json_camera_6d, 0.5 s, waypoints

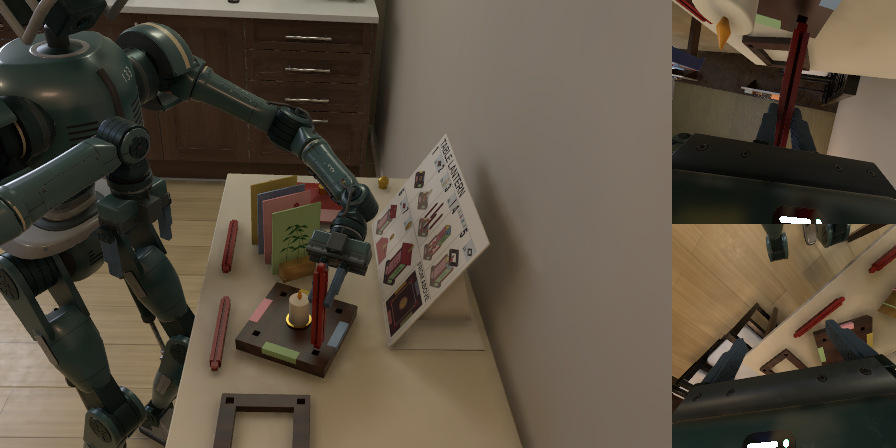R -331 44 1053, -5 82 57, 48 -48 73, 110. L -26 131 1098, -34 82 -46, 93 24 -27, 19. Base. Camera 895, 5 -82 -57
{"right": {"position": [-0.331, 0.044, 1.053], "rotation": [-0.878, -0.310, 0.365, 0.477, -0.484, 0.733], "gripper": 0.110}, "left": {"position": [-0.026, 0.131, 1.098], "rotation": [0.110, 0.523, 0.845, 0.932, 0.240, -0.270], "gripper": 0.019}, "base": [0.000, 0.000, 0.000]}

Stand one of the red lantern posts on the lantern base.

{"right": {"position": [-0.331, 0.044, 1.053], "rotation": [-0.878, -0.309, 0.366, 0.477, -0.483, 0.734], "gripper": 0.110}, "left": {"position": [-0.030, 0.140, 1.096], "rotation": [0.134, 0.507, 0.852, 0.919, 0.258, -0.298], "gripper": 0.000}, "base": [0.000, 0.000, 0.000]}
